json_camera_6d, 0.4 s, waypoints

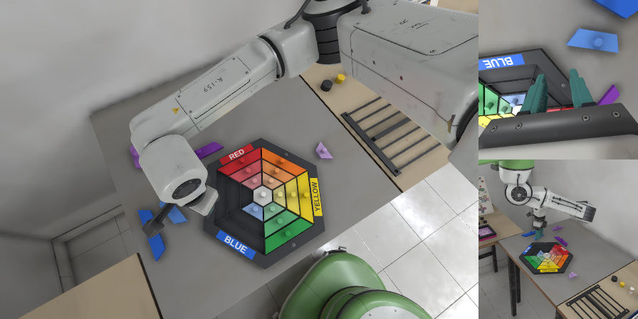R -91 106 543, 1 41 91, -88 -42 20, 38. Base. Head -45 66. Camera 607, 0 -41 -91
{"arm": {"position": [-0.091, 0.106, 0.543], "rotation": [-0.468, 0.809, -0.357, -0.884, -0.424, 0.197], "gripper": 0.038}, "base": [0.000, 0.000, 0.000], "head": [-0.785, 1.151]}

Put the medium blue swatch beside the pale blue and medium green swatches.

{"arm": {"position": [-0.172, 0.112, 0.555], "rotation": [-0.447, 0.817, -0.364, -0.895, -0.406, 0.187], "gripper": 0.038}, "base": [0.000, 0.000, 0.000], "head": [-0.785, 1.151]}
